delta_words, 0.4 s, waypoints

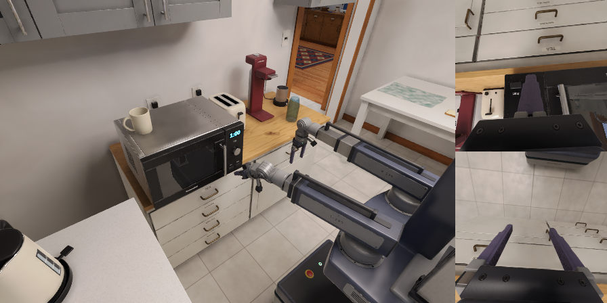R 408 892 1097, 0 100 0, -81 0 -59, 80. L 45 807 876, -45 64 62, -80 0 -59, 0. Camera 1636, 0 61 79, 100 0 0

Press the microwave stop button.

R right 0 L left 4 away 4
